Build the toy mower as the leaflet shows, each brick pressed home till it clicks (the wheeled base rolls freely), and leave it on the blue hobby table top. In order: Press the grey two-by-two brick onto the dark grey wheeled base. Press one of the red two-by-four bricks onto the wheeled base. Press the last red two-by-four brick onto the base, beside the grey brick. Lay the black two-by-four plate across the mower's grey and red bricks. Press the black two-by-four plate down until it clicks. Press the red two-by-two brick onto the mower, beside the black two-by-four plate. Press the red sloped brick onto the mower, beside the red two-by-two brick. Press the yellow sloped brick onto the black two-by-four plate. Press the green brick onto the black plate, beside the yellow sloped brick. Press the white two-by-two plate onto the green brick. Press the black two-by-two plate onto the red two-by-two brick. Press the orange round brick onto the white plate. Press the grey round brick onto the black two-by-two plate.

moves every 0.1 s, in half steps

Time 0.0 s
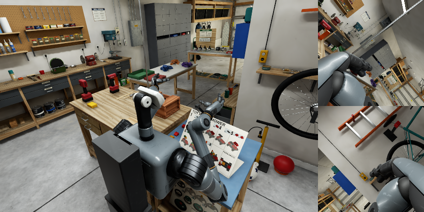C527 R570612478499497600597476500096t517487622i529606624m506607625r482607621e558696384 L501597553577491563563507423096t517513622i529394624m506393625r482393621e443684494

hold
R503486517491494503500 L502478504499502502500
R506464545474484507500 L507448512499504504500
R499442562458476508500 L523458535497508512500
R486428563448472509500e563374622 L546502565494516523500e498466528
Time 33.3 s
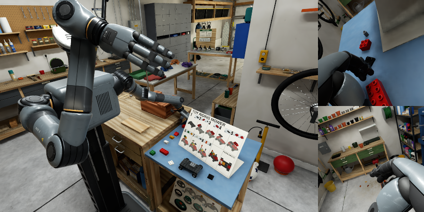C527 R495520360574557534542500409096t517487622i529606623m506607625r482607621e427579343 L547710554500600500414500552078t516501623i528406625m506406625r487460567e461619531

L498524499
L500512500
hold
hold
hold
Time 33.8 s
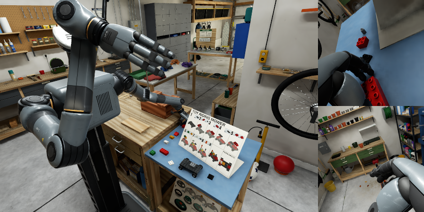C527 R495521360574557534542500409096t517487622i529606623m506607625r482607621e427579343 L547713554500600500414500552078t516501623i528406625m506406625r487460567e463620529

hold
Lt500494500i500505500m500505500
hold
Lt500494500i500505500m500505500
Lt500494500i500505500m500505500
Lt500494500i500505500m500505500
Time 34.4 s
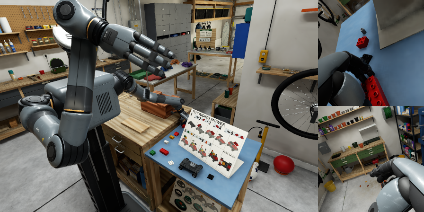C527 R495521360574557534542500409096t517487622i529606623m506607625r482607621e427579343 L547713554500600500414500552065t517493623i527412625m506412625r487460567e463620529

Lt500495500i500505500m500505500
Lt500499500i500501500m500501500
Lt501492500i500503500m500503500r500500499
Lt501485499i500506500m500506499r500500497
Lt501479499i499509500m500509499
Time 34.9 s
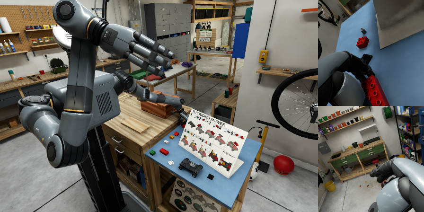C527 R495521360574557534542500409096t517487622i529606623m506607625r482607621e427579343 L547713554500600500414500552060t517491623i527415625m506414625r487460566e463620529

Lt501481499r500500497
Lt501481498i499511499m500510498r500500497
Lm500511498r500500497
Lr500500497
hold
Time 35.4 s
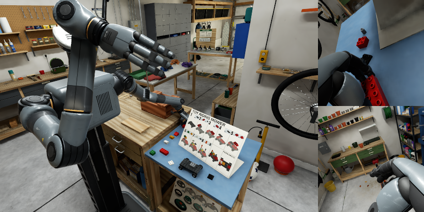C527 R495521360574557534542500409096t517487622i529606623m506607625r482607621e427579343 L547713554500600500414500552058t516490624i527416625m506415624r487459561e463620529

L492482497500502500500t502480498m500510499r500499497
L478450490500506500500
L455424477500516500500e410464551
L432416461500528500500r500499498
L422420445497540501500
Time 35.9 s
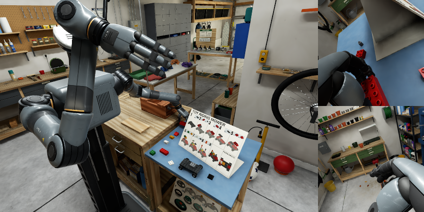C527 R495521361574557534542500409096t517487622i529606623m506607625r482607621e427579343 L539699549500600501421499561058t516490624i527416624m506415625r487458557e446614538

L422426430497546501500
L432436418499548502500
L443446406499552502500
L461456394499554502500e485470514
L477466383499556502500e514480512
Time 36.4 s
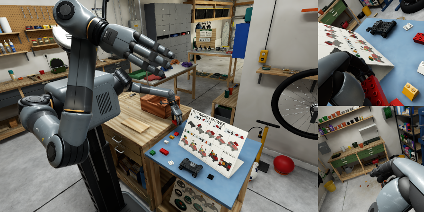C527 R495521360574557534542500409096t517487622i529606623m506607625r482607621e427579343 L522683527500600502456499590058t516490624i527416624m506415625r486458556e431604543

L496478377499556502500e543494507
L515486375499554502500e567506501
L526492375499552502500e585512495
L534498378499552502500
L537504380499550502500
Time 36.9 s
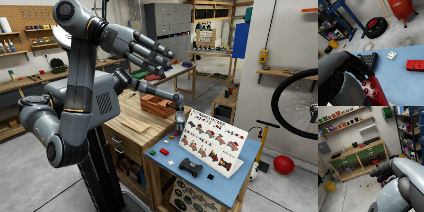C527 R495521360574557534542500409096t517487622i529606623m506607625r482607621e427579343 L525679494500600502504498600058t516490624i527416624m506415625r486458556e449605543

L541506383497546501500
L543508382498542499500
L545512383500540500500
L544516385500538500500
L544518385498536499500
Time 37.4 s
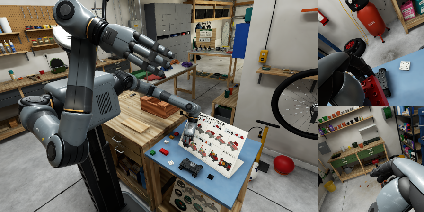C527 R495521360574557534542500409096t517487622i529606623m506607625r482607621e427579343 L536682463500600502543498590058t516490624i527416624m506415625r486458556e478613528

L541524383498532499500
L538530383499528497500
L531540398499524497500
L521550422499518497500
L512544453500510500500
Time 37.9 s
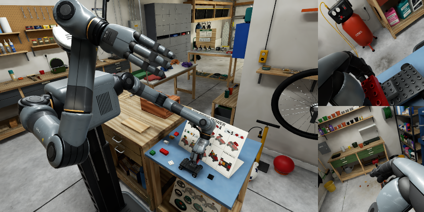C527 R495521360574557534542500409096t517487622i529606623m506607625r482607621e427579343 L545692435501600502564498577058t516490624i527416624m506415625r486458556e494620501

L503522481
L501504498499500497500
hold
hold
hold
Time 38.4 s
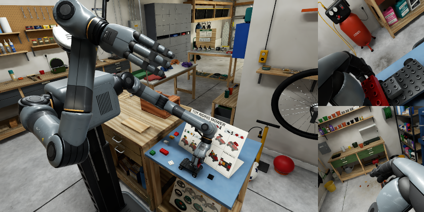C527 R495520361574557534542500409096t517487622i529606623m506607625r482607621e427579343 L546695433502600502565498576058t516490624i527416624m506415625r486458556e495621497

L498508492497500501500t503475497i499512500m500512498
L497518486496500499500t504462491i499519498m500518496r500500501
L497526491t505457488i498522497m500521495
L498528499t505457488i498523497m500522495
L497522501r500499500
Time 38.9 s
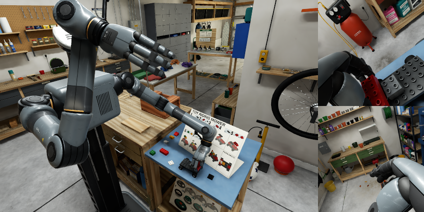C527 R495521360574557534542500409096t517487622i529606623m506607625r482607621e427579343 L546700431502600500565499576057t517489624i527415625m506415625r487458557e495623494

L497514501
hold
L499502502
hold
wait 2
L502500501502500501500
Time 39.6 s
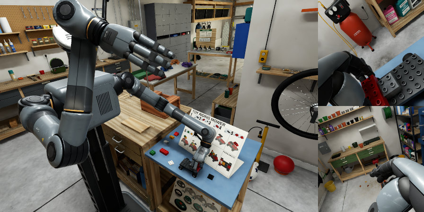C527 R495521360574557534542500409096t517487622i529606623m506607625r482607621e427579343 L545702431502600500565499576057t517489624i527415625m506415625r486457557e494623494

L502504501
L500506500
L498510499
L500512500
L499518502
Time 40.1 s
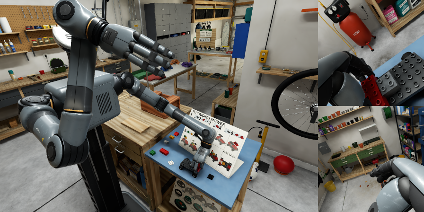C527 R495520360574557534542500409096t517487622i529606623m506607625r482607621e427579343 L546703431502600500565499576057t517489624i527415625m506415625r486457557e495623492

L499522502
L499528502
L498532503
L498530503
hold
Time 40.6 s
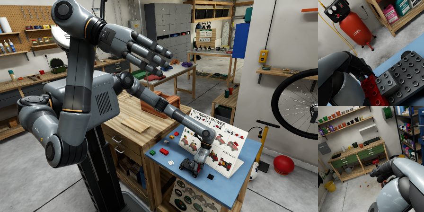C527 R494520360575557534542500409096t517487622i529606623m506607625r482607621e427579343 L546704431502600500565499576057t517489623i527416625m506416624r486457557e495624491

hold
hold
hold
L497520505
L497512505
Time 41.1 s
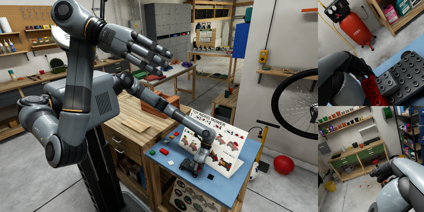C527 R494520361575557534542500409096t517487622i529606623m506607625r482607621e427579343 L546704431502600500565499576057t517489623i527416625m506416624r486457557e495624491

L498506503
L499502502
hold
hold
hold
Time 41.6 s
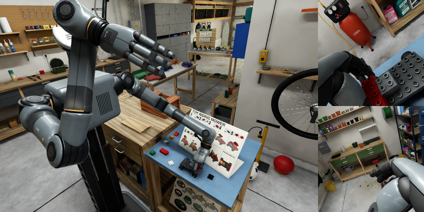C527 R495521360574557534542500409096t517487622i529606623m506607625r482607621e427579343 L546704431501600500565499576057t517489623i527416625m506416624r486457557e495624492

Lt503467493i499517498m500516497
Lt501488499i500506500m500506499
Lt500501500i500499500m500499500
Lt500501500i500499500m500499500
Lt500501500i500498500m500498500
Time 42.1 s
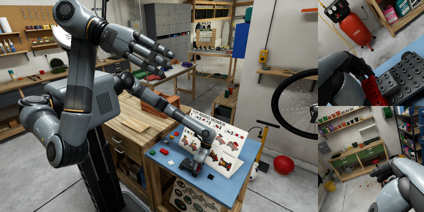C527 R495521360574557534542500409096t517487622i529606623m506607625r482607621e427579343 L545704431501600500565499576061t516492623i527414625m506414624r486457557e495624492

Lt500501500i500498500m500498500
Lt500505500i501494500m500495500r500501501
Lt500510500i501490500m500490500r500501505
Lr500503507
Lt501504500i500497500m500496500r500502507
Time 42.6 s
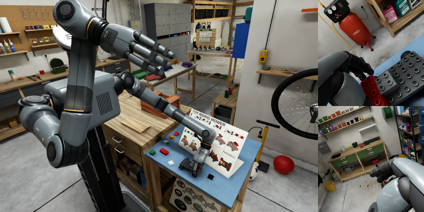C527 R495521360574557534542500409096t517487622i529606623m506607625r482607621e427579343 L545705431501600500565499576080t516501623i528404625m506405624r487459561e495624492

L499494502i500502500m500501500
L492470509t500499500r500500503
L481446521t500499500
L455452545
L434472566499502502500
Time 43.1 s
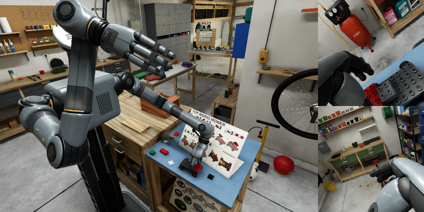C527 R495521360574557534542500409096t517487622i529606623m506607625r482607621e427579343 L541696436502600501565498576079t517501623i528406625m506405624r487460567e491622503

L422492580
L421500582501502503500
L419506581501504503500
L420506579
L422504580499502502500
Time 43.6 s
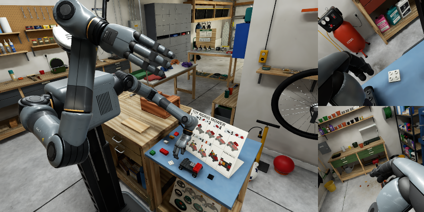C527 R495521360574557534542500409096t517487622i529606623m506607625r482607621e427579343 L520696458501600500567499575079t517501623i528406625m506405624r487460567e475617526

L422504580499504502500e440458563
L419506581
L423508578501502503500
L436518566
L453526548
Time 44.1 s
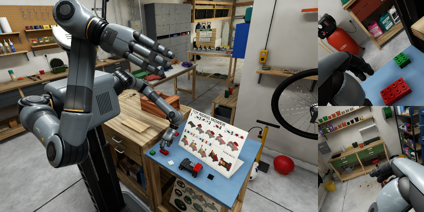C527 R495520361574557534542500409096t517487622i529606623m506607625r482607621e427579343 L500698478500600500568500573079t517501623i528406625m506405624r487460567e459606540

L474520524
L493508507500502500500
L500502500
hold
L498504499t500496500i500503500m500503500
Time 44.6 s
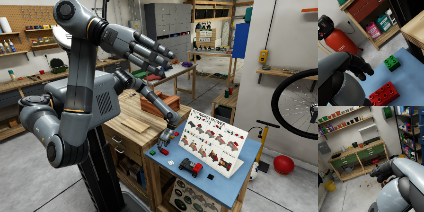C527 R495521360574557534542500409096t517487622i529606623m506607625r482607621e427579343 L497701481500600500569500573079t517501623i528406625m506405624r487460567e456606541

L493524493t500494500i500505500m500505500
L487546487t500494500m500505500
L489550488t500494500i500505500m500505500
L494542494t500495500i500505500m500505500
L498524499t500495500i500505500m500505500
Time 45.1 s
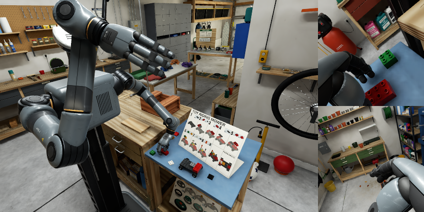C527 R495521360574557534542500409096t517487622i529606623m506607625r482607621e427579343 L495711479500600500569500573063t517492623i527413625m506413624r487460567e457612538

Lt500495500i500505500m500505500
Lt500495500i500505500m500505500
Lt500496500i500505500m500505500
Lt500496500i500505500m500505500
Lt500496500i500505500m500505500
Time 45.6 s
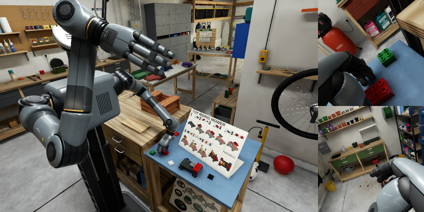C527 R495521360574557534542500409096t517487622i529606623m506607625r482607621e427579343 L495712479500600500569500573049t517486623i526421625m506421625r487460567e457612537

Lt500496500i500505500m500505500
Lt500496500i500505500m500505500
Lt500496500i500505500m500505500
Lt500496500i500505500m500505500
Lt500496500i500505500m500505500
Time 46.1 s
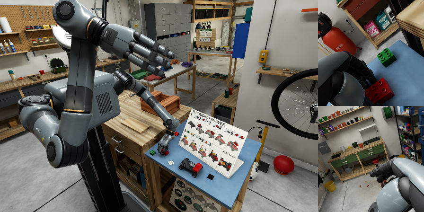C527 R495521360574557534542500409096t517487622i529606623m506607625r482607621e427579343 L495712479500600500569500573035t517480623i526429625m506429625r487460567e457612537

Lt500496500i500505500m500505500
Lt500496500i500505500m500505500
Lt500501500i500501500m500502500
Lt500494499i500503499m500502499r500500499
Lt501486497i500506498m500505498r500500497
Lt501480495i499508498m500507497
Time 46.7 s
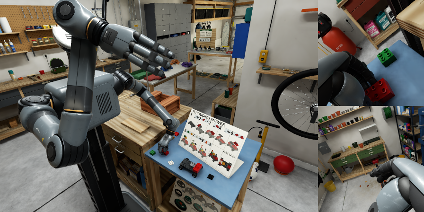C527 R495521360574557534542500409096t517487622i529606623m506607625r482607621e427579343 L495712479500600500569500573028t517477623i525433625m506433625r487460565e457612537

Li499508498r500500497
Li499510498m500509497r500500497
Lr500500497
L502494497r500500497
L509464490
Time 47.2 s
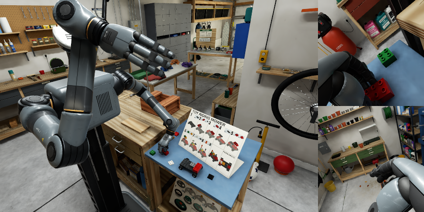C527 R495521360574557534542500409096t517487622i529606623m506607625r482607621e427579343 L495711479500600500569500573026t516476623i525434625m506433624r487460561e457612537

L522434478t502482496r500499497
L549432453502498501500
L573448428501496503500
L587462414499496502500r500499499
L591468412499496502500
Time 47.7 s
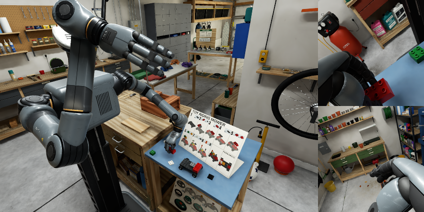C527 R495520360574557534542500409096t517487622i529606623m506607625r482607621e427579343 L509697465499600500567501574026t516476623i525434625m506433624r487458558e468613533

L591470412500494500500
L584474414500494500500
L569498430
L549522449500498500500
L525522474
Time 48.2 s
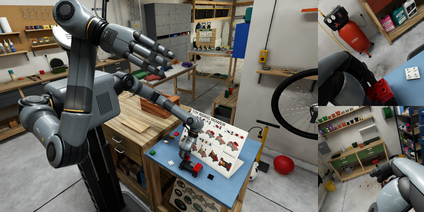C527 R495521360574557534542500409096t517487622i529606623m506607625r482607621e427579343 L529694445498600500565501576026t516476623i525434625m506433624r487458557e484620515

hold
L499502502
hold
Lt504478494i499512496m500511496
L499504502t505466487i499518493m500517493
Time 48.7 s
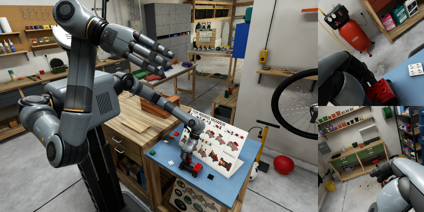C527 R495520361574557534542500409096t517487622i529606623m506607625r482607621e427579343 L530695444498600500564501577026t517476623i525434625m506433624r487458557e485621514

L498512503t506461484i498520493m500519492
L498522503t505459483i498521492m500519491
L499528502r500499499
L500522500i498522492
L500514500
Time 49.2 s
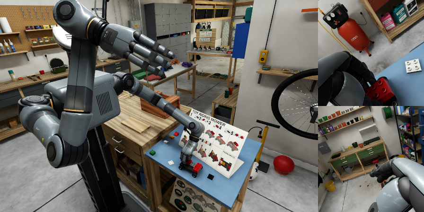C527 R495521360574557534542500409096t517487622i529606623m506607625r482607621e427579343 L530701444498600500564501577025t517476623i525434625m506434624r486457556e484622512

L501506498
hold
hold
hold
L498500499501500498500
L499500497503502499500
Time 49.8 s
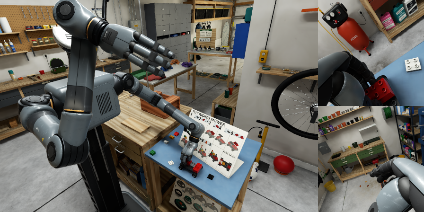C527 R495521360574557534542500409096t517487622i529606623m506607625r482607621e427579343 L530702444499600500564501577025t517476623i525434625m506434624r486457556e484623512

L501502498
L501506498
L497510501
L499512502
L499514502
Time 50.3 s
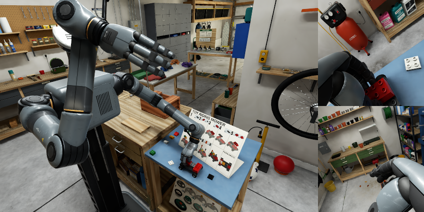C527 R495521360574557534542500409096t517487622i529606623m506607625r482607621e427579343 L530703444499600501565500576025t517476623i525434625m506434624r486457556e485623511

L499518502
L499522502500500500500
L499526502
L498530503
L498530503
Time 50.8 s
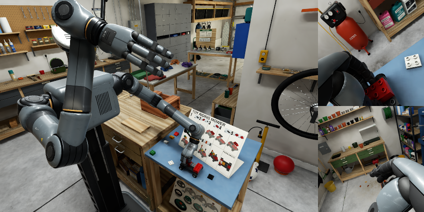C527 R494520360575557534542500409096t517487622i529606623m506607625r482607621e427579343 L530704443500600500565500576025t517476623i525435624m506435624r486457556e485623510

hold
hold
L497522505
L498512503
L498506503
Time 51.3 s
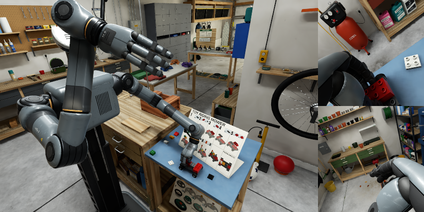C527 R494520360575557534542500409096t517487622i529606623m506607625r482607621e427579343 L530704444500600501565500576025t517476623i525435624m506435623r486457556e485623510

L499500502
L499500502
L499500502
hold
hold
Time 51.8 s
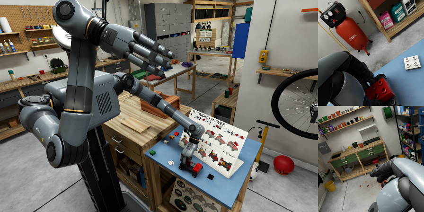C527 R495520360574557534542500409096t517487622i529606623m506607625r482607621e427579343 L530704444499600501565500576025t517476623i525435624m506435624r486457556e485623510

hold
Lt502476493i499512496m500511496
Lt500498500i500501500m500501500
Lt500501500i500499500m500499500
Lt500501500i500499500m500499500
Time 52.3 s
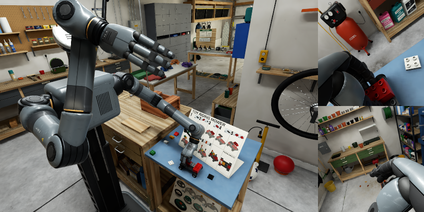C527 R495520360574557534542500409096t517487622i529606623m506607625r482607621e427579343 L530703444499600501565500576029t517478624i525433625m506433624r486457556e484623510

Lt500501500i500498500m500498500
Lt500502500i500498500m500498500
Lt500506500i501492500m500492500r500501503
Lt500507500i501491500m500490500r500501505
Lt500505500m500493500r500501505
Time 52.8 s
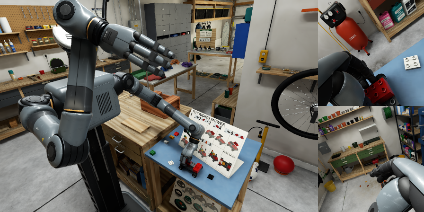C527 R495521360574557534542500409096t517487622i529606623m506607625r482607621e427579343 L530704444499600501565500576042t517484624i526425625m506425624r487458559e484623510

Lt500501500r500501505
Lr500501505
Lr500501504
L500494500
L500478500r500501501
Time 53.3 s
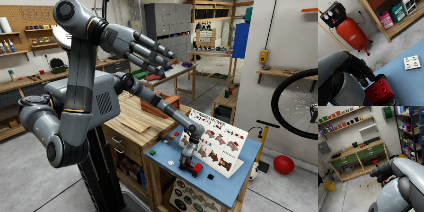C527 R495521360574557534542500409096t517487622i529606623m506607625r482607621e427579343 L530703444499600501565500576046t517485624i526422625m506422624r487459566e484623511

L500462500
L500452500
L500456500
L498476499
L500494500
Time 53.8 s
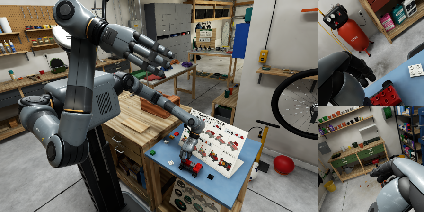C527 R495520360574557534542500409096t517487622i529606623m506607625r482607621e427579343 L530693444499600501565500576046t517485624i526422625m506422624r487460566e485620515

hold
hold
Li500499500
Lt500506500i501492501m500509496
Lt500516501i502483502m500522483
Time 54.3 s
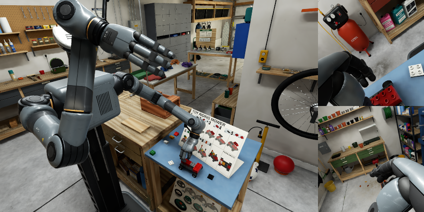C527 R495521360574557534542500409096t517487622i529606623m506607625r482607621e427579343 L530694444499600501565500576047t517486624i527420625m506425623r487460566e485620514

Lt500523499i502480500m500530465
Lt501521497i502482497m500523461
Lt500513497m500510471
Lm500501487
Lm500501494
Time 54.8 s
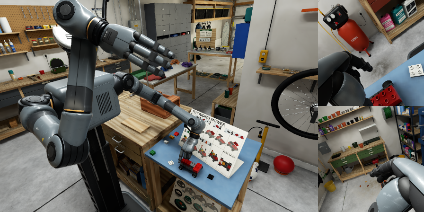C527 R495521360574557534542500409096t517487622i529606623m506607625r482607621e427579343 L530694444499600501565500576070t517512622i529395624m506456577r487460566e485620514

Lt500501500m500501497
L499500502t500493502i499505501
L486490524500496500500t500486502i499512501
L469476554502490501500t500484498i498515499
L456474584502480501500t500488495i499512495
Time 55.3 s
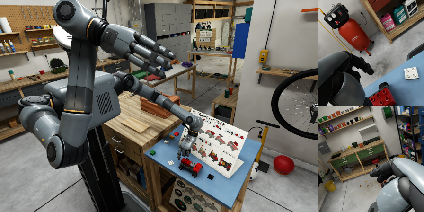C527 R496521360574557534542500409096t517487622i529606623m506607625r482607621e427579343 L527691449499600501562500578051t517500623i528407625m506457575r487460566e481618520

L452482603502472501500t500489489i499512488
L454490614503464502500t500488486i499512486
L462496617503458502500t500491494i499506496
L473500619506450502500t501491498i500508499m500500498r500500499
L480504619507446500500t500500497i500502497m500499500r500500501
